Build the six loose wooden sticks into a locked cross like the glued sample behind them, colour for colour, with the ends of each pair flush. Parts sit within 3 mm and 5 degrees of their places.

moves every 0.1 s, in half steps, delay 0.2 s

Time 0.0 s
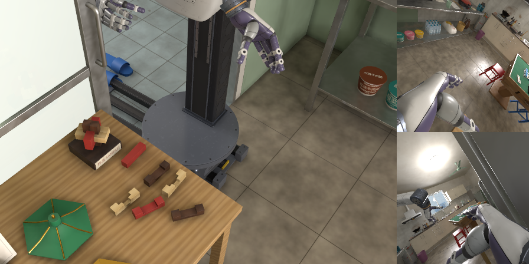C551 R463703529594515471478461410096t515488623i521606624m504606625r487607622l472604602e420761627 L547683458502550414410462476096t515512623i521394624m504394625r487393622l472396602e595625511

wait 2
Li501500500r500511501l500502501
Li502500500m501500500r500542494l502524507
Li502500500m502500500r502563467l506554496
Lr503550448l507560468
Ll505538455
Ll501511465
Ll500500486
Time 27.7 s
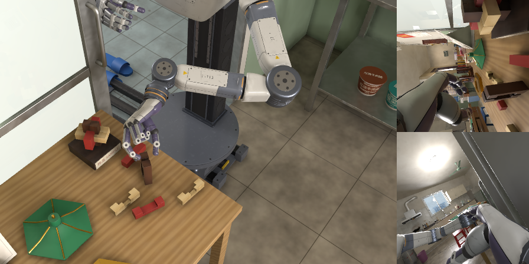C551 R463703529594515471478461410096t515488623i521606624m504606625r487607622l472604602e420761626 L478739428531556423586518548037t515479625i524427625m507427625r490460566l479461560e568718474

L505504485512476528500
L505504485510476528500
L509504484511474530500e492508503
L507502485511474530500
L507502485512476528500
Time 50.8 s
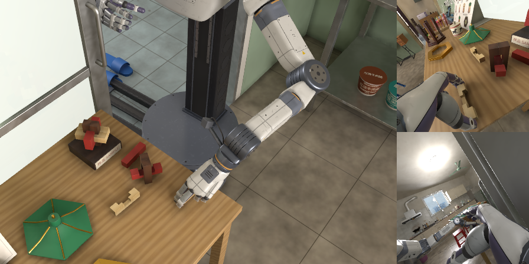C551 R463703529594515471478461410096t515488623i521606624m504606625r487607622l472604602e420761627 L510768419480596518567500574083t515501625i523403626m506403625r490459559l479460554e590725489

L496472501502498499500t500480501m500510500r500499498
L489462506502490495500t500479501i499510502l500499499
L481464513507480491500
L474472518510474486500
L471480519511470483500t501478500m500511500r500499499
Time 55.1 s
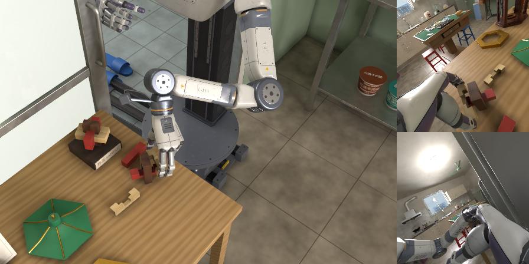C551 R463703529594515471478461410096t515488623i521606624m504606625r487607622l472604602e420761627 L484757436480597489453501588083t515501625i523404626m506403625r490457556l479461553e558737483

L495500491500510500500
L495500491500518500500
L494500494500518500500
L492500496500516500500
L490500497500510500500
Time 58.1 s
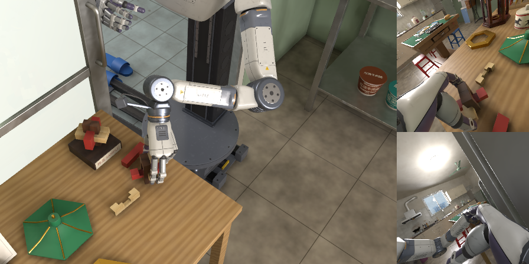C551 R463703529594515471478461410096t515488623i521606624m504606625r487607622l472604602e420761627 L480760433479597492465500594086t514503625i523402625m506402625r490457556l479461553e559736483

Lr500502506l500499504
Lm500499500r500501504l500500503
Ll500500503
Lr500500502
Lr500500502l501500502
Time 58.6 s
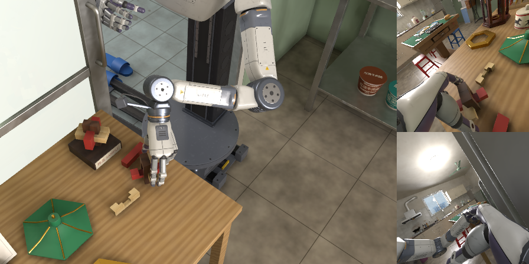C551 R463703529594515471478461410096t515488623i521606624m504606625r487607622l472604602e420761627 L480760433479597492465500594096t515512623i523395625m506394625r490460561l478461557e559736483

Lr500500502
Lr500500502
Lr500500502
Lr500500502
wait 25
L500488500
L500476500
L500460500
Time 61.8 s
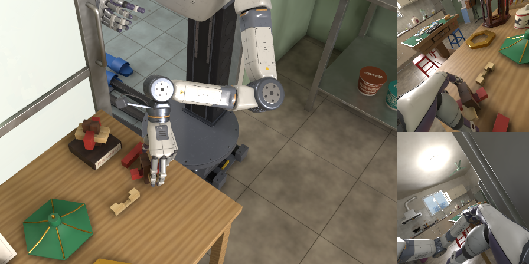C551 R463703529594515471478461410096t515488623i521606624m504606625r487607622l472604602e420761627 L480760433479597492465500594096t515512623i523395625m506394625r490460566l479461560e559736483

L499450498499502498500
L493450492500510494500
L488460485500520489500
L484472478500530487500
L482482474499534485500
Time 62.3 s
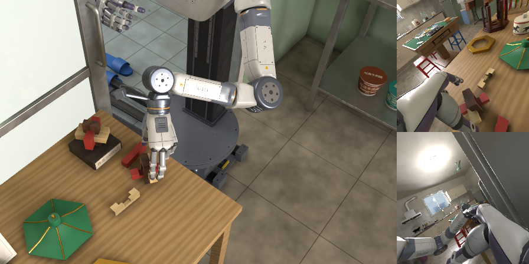C551 R463703529594515471478461410096t515488623i521606624m504606625r487607622l472604602e420761627 L480751433480598493467501595096t515512623i523395625m506394625r490460566l479461560e557733480

L480486475501536485500
L480488475500534483500
L480486473498534484500e491470482
L480486475498534484500
L482486474499534485500
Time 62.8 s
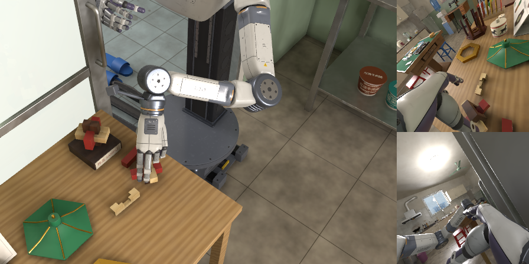C551 R463703529594515471478461410096t515488623i521606624m504606625r487607622l472604602e420761627 L476746427492600497495502600096t515512623i523395625m506394625r490460566l479461560e554726475

L480488475499536485500
L480488475496536484500
L479486476495534485500
L479486476493534486500
L479488476493534486500
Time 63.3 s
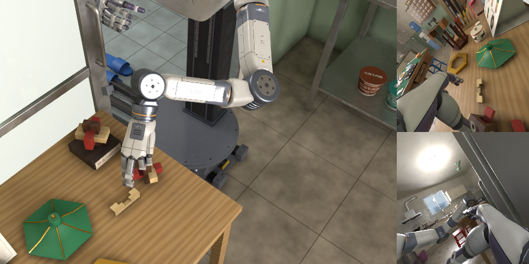C551 R463703529594515471478461410096t515488623i521606624m504606625r487607622l472604602e420761627 L472743421505600497526502597096t515512623i523395625m506394625r490460566l479461560e551720472

L480490475493536486500
L480496473493536486500
L480516475493534486500
L481538477493532486500
L488570485495522491500
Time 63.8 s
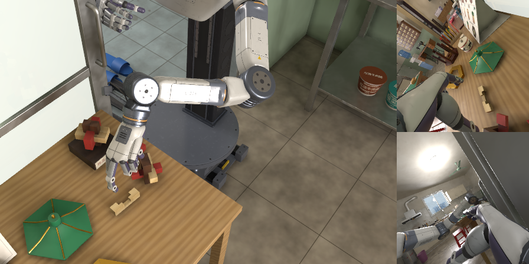C551 R463703529594515471478461410096t515488623i521606624m504606625r487607622l472604602e420761627 L467740414516598488554501584096t515512623i523395625m506394625r490460566l479461560e547715469

L493592492497512497500
L499590498e507530512
L500568500
L500536500500500500500
hold
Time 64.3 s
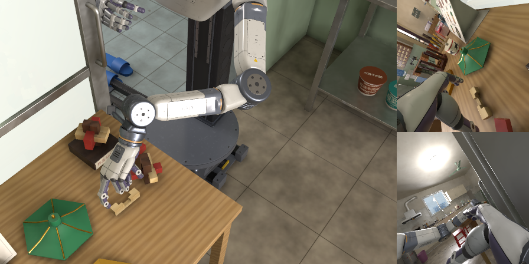C551 R463703529594515471478461410096t515488623i521606624m504606625r487607622l472604602e420761627 L464756410521596482567500574096t515512623i523395625m506394625r490460566l479461560e546719471

hold
hold
hold
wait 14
L500510500
L502518499
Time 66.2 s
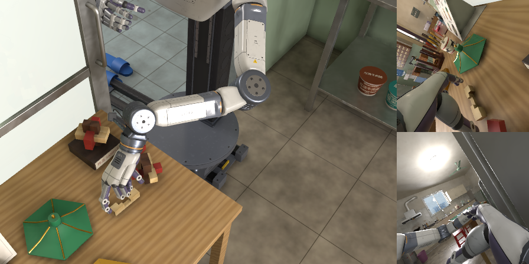C551 R463703529594515471478461410096t515488623i521606624m504606625r487607622l472604602e420761627 L464761410521596482567500574096t515512623i523395625m506394625r490460566l479461560e546721472

L502524499
L500522500
L500524500
L500522500
L500514500
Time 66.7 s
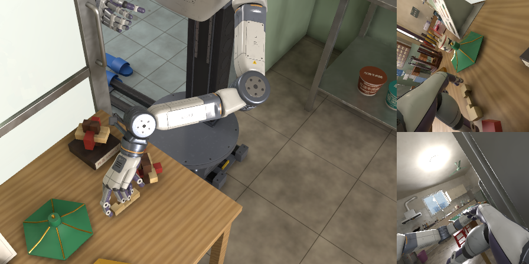C551 R463703529594515471478461410096t515488623i521606624m504606625r487607622l472604602e420761627 L465765410521596482567500574096t515512623i523395625m506394625r490460566l479461560e546722472

hold
L500500500
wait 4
Lt500494502i500504501m500504500
Lt500489502i500505501m500512500
Li500504500
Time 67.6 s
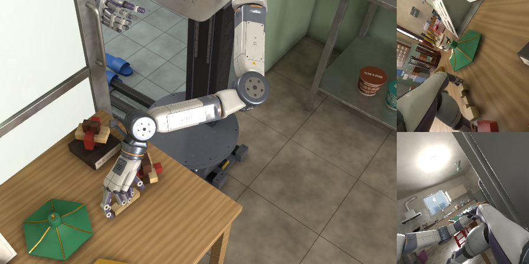C551 R463703529594515471478461410096t515488623i521606624m504606625r487607622l472604602e420761627 L465768410521596482567500574096t515512623i523396625m506394625r490460566l479461560e546723473

Lt500496500i501496499m500505500
Lt500497501m500499500
Lt500488502i500501500m500503500r500500498l500500498
Lt500480502i499507502m500509500r500500497l500500497
Lt500479502i499509502m500512500
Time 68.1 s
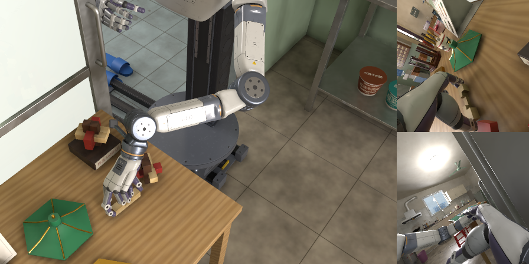C551 R463703529594515471478461410096t515488623i521606624m504606625r487607622l472604602e420761627 L465768410521596482567500574089t515504625i524398626m506403625r490460566l479461559e546723473

Lt500480501i500509502m500514500r500500497l501499497
Lr500500497
Ll501499498
Lr500500497l500500498
hold
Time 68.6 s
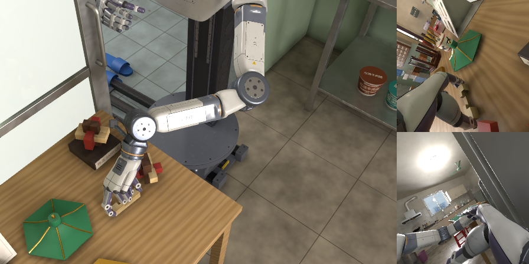C551 R463703529594515471478461410096t515488623i521606624m504606625r487607622l472604602e420761627 L465768410521596482567500574084t515501625i524401627m506403626r491460561l479460555e546723473

Lr499499497l500500498
L500496500
L500486500
L500466500r500499499l500499499
L500440500
L501430502500506500500
L503448508500522500500r500499499l500499499
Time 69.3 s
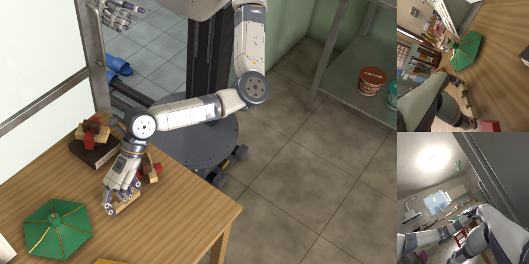C551 R463703529594515471478461410096t515488623i521606624m504606625r487607622l472604602e420761627 L465765410521596482567500574084t515501625i524402627m506404626r490459557l479460552e546723473

L504472511500534500500
L507492512500540500500
L505500515500540500500
L507502514500540500500
L505502515500542500500
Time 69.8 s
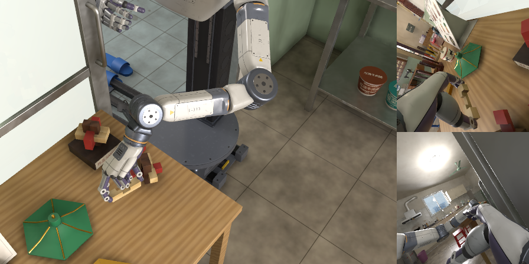C551 R463703529594515471478461410096t515488623i521606624m504606625r487607622l472604602e420761627 L465754412517596478580500560084t515501625i524402627m506404626r490458556l478458551e551719471

L507502512500540500500
L505502513502540499500e523488498
L507502512503540501500
L507502512503542501500
L507502512500542500500
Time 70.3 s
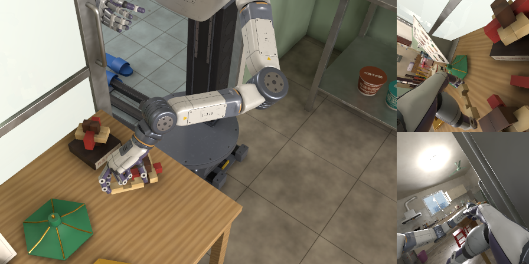C551 R463703529594515471478461410096t515488623i521606624m504606625r487607622l472604602e420761627 L466755415508596473596500529084t515501625i524402627m506404626r490458556l478458551e558717471

L505500513500540500500
L505502515500540500500
L505502515500540500500
L507502512500540500500
L506502511502540499500
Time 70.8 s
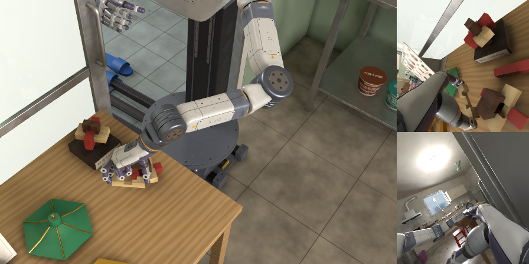C551 R463703529594515471478461410096t515488623i521606624m504606625r487607622l472604602e420761627 L467755419498596472600500493084t515501625i524402627m506404626r490458556l478458551e560716471

L504502511502542499500
L505500513500542500500
L505500513500540500500
L507500512500540500500
L504502511500540500500
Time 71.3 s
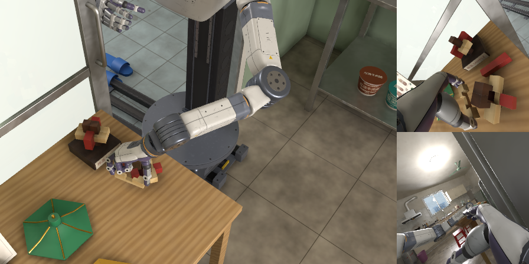C551 R463703529594515471478461410096t515488623i521606624m504606625r487607622l472604602e420761627 L468756422489596475591500459084t515501625i524402627m506404626r490458556l478458551e558716471

L504502511500540500500
L506502511502540499500
L507502512502542499500
L507502512500542500500
L504502511499538498500
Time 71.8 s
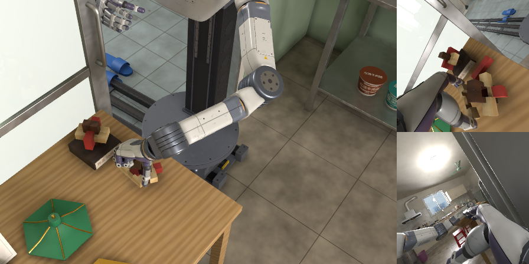C551 R463703529594515471478461410096t515488623i521606624m504606625r487607622l472604602e420761627 L469756425481596480572500430084t515501625i524402627m506404626r490458556l478458551e552715470

L503500508499530498500
L502502506502520499500
L501500504500510500500
L501500502
hold
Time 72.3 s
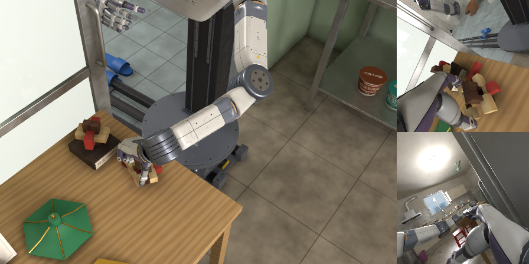C551 R463703529594515471478461410096t515488623i521606624m504606625r487607622l472604602e420761627 L470756428476596487549500413084t515501625i524402627m506404626r490458556l478458551e546714469

hold
Lr500499500l501501502
hold
Ll501501502
Ll501502501
hold
Ll501502501
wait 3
L504498501502500499500
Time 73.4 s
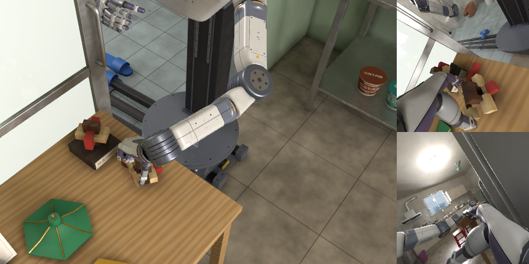C551 R463703529594515471478461410096t515488623i521606624m504606625r487607622l472604602e420761627 L470756428476596487548500412084t515501625i524402627m506404626r490457556l479462554e545713469

L510498503
L514498503502498499500
L512500504
L508500506
L503500509500504500500
L505500507500512500500
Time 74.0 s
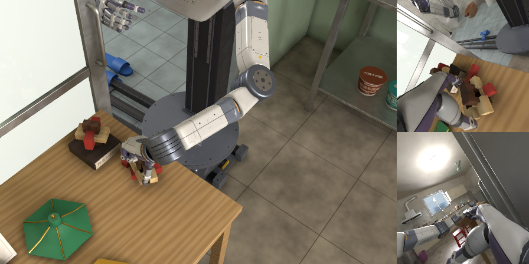C551 R463703529594515471478461410096t515488623i521606624m504606625r487607622l472604602e420761627 L472756429476596487548500412084t515501625i524402627m506404626r490457556l479462554e548714469

L506500506500518500500e494488496
L508500504501520502500
L508498504500516500500
L510500503
L509500501
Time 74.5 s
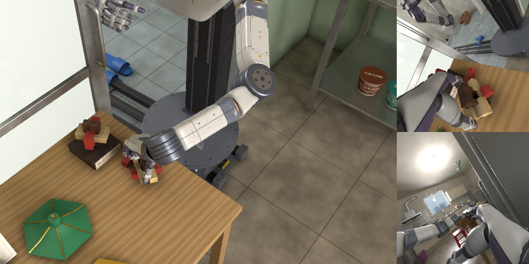C551 R463703529594515471478461410096t515488623i521606624m504606625r487607622l472604602e420761627 L474756431474596490538501407084t515501625i524402627m506404626r490457556l479462554e548713468

hold
hold
hold
L501506502
L501510502
L502512499
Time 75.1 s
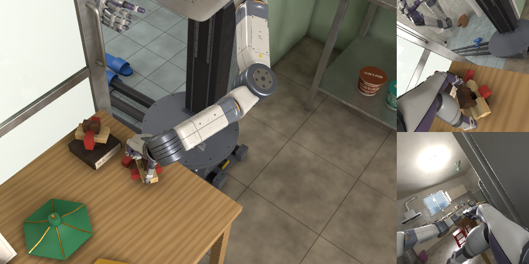C551 R463703529594515471478461410096t515488623i521606624m504606625r487607622l472604602e420761627 L475756431475596491536500407084t515501625i524402627m506404626r490457556l479462554e548712468

L502512499
L500510500
L500508500
L500504500
L500504500
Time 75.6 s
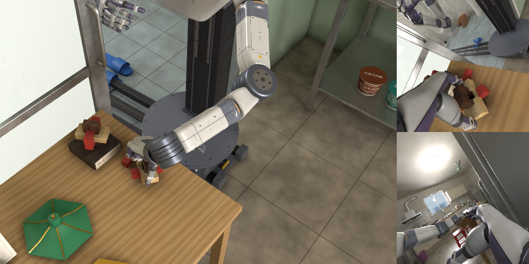C551 R463703529594515471478461410096t515488623i521606624m504606625r487607622l472604602e420761627 L475759431475596491536500407084t515501625i524402627m506404626r490457556l479462554e548714469

L500504500
hold
hold
hold
hold
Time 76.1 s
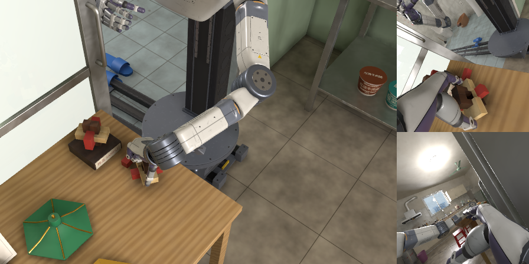C551 R463703529594515471478461410096t515488623i521606624m504606625r487607622l472604602e420761627 L475759431475596491536500407084t515501625i524402627m506404626r490457556l479462554e548714469

Lt500490501i500504501m500507500
Lt501500500i500501500m500501500
L500500500t500502500i500498499m500498500
Lt500503500m500496500
Lt500506499i500496499m500491500r500501502l500500501
Lt500507498i500496499m500492500r500502504l500500502
Li500496499r500501503l500499504
Lr500503504
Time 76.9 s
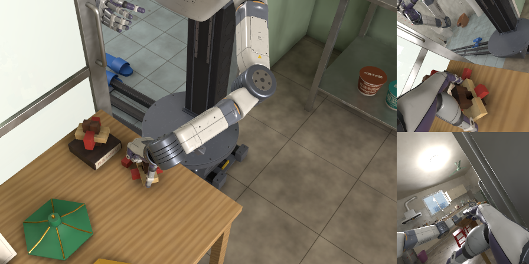C551 R463703529594515471478461410096t515488623i521606624m504606625r487607622l472604602e420761627 L475759431475596491536500407096t515508624i524398625m506396626r490458558l479462554e548714469

Lr500502504l500500503
Lt500501500i500499500l500500502
Lr500500502l500500502
Lr500500502
hold
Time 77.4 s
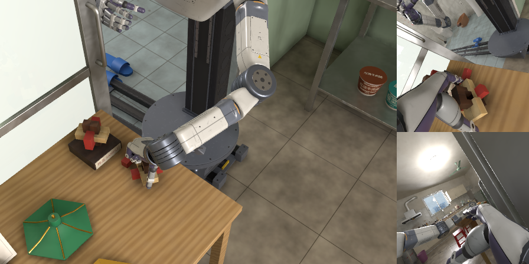C551 R463703529594515471478461410096t515488623i521606624m504606625r487607622l472604602e420761627 L475759431475596491536500407096t515512623i524395625m506394626r490461563l479461559e548714469

Lr500499501
Lr500499501
hold
hold
L500476500
L500454500
L500458500
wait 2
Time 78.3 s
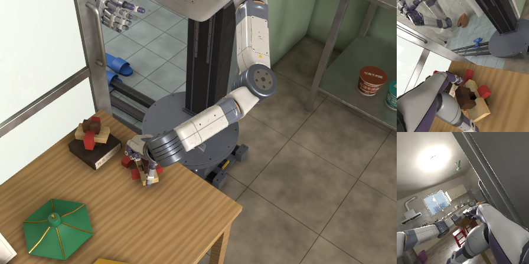C551 R463703528594515471478461410096t515488623i521606624m504606625r487607622l472604602e420761627 L475755431475596491536500407096t515512623i524396625m506393626r491460566l479461560e548712468

hold
L500490500t500489502i500512501m500512500
L499474503
L499448504499498503500t500488501i500511500m500511500
L499434509499494503500t500490499i500509499m500511499
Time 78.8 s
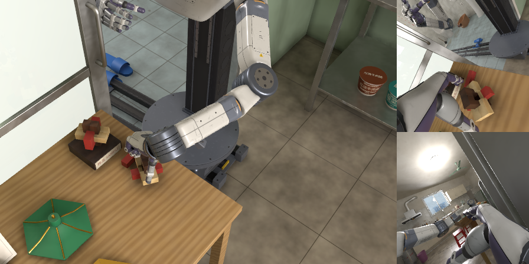C551 R463703529594515471478461410096t515488623i521606624m504606625r487607622l472604602e420761627 L475753431475596491536500407096t515510624i524399626m506396626r491460566l479461560e548712468

L497450527497482503500t500491499i500510499m500511499
L493482545496470506500t500490500i500511500m500512500
L492506556494464506500t500488500i500512500m500512500e576524517
L492510556494464508500t500489500i500505500m500511500e573520520
L491512558494462508500t500491500i500505500m500505500e569516522
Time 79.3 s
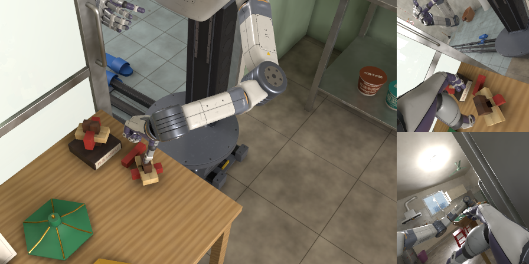C551 R463703529594515471478461410096t515488623i521606624m504606625r487607622l472604602e420761627 L474742436474595485546499411060t515492624i524418625m506416625r491460566l479461560e556711468

L491512557494462508500t500497500i500503500m500503500
L491518558494462508500t500497500
L492526556494464508500t500497500i500502500m500503500l500500499
L492550550496470508500t500500499i500501500m500500501l501500500
L493570539496476508500t500499500m500500501
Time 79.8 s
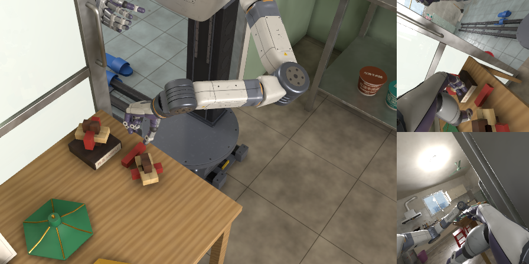C551 R463703529594515471478461410096t515488623i521606624m504606625r487607622l472604602e420761627 L472745449475593471572498431039t515480624i524427625m506427625r491460566l479461560e572715474

L495574523498484505500t500501500m500499500
L499560509m500500499
L501536502
L500514500
hold
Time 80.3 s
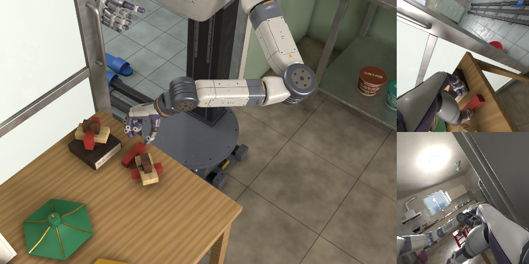C551 R463703529594515471478461410096t515488623i521606624m504606625r487607622l472604602e420761627 L470760457477591465584500446037t515479624i524428625m506427625r491460566l479461560e578721480

hold
hold
L499508498
L499518498
L500524500
L502522499
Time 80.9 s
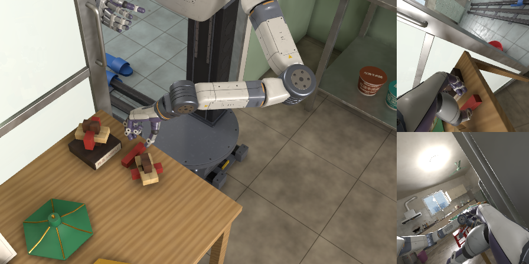C551 R463703529594515471478461410096t515488623i521606624m504606625r487607622l472604602e420761627 L470761457477591464584500445037t515479624i524428625m506427625r491460566l479461560e578721480

L502522499
L502522499
L500516500
hold
hold
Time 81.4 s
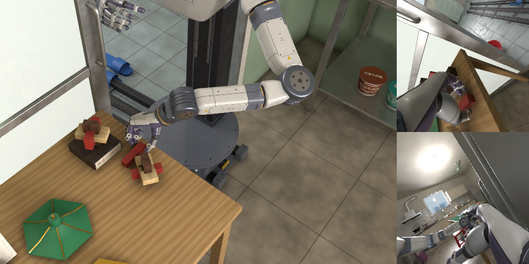C551 R463703529594515471478461410096t515488623i521606624m504606625r487607622l472604602e420761627 L471767457477591465584500445037t515479624i524428625m506427625r491460566l479461560e578723481

hold
Lt500495500i500505500m500504500
hold
Li500505500m500504500
Lt500496500i500505500m500504500
Lt500496500i500505500m500504500
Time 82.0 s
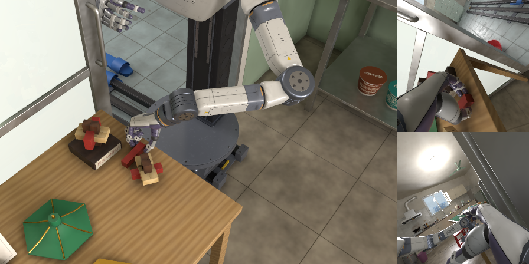C551 R463703529594515471478461410096t515488623i521606624m504606625r487607622l472604602e420761627 L471768457477591465584500445029t515475624i524432625m506431625r491460566l479461560e578724481

Lt500496500i500505500m500504500
Lt500496500i500505500m500504500
Lt500501500i500501500m500504500
Lm500504501
Lt500499499i500502499m500499500
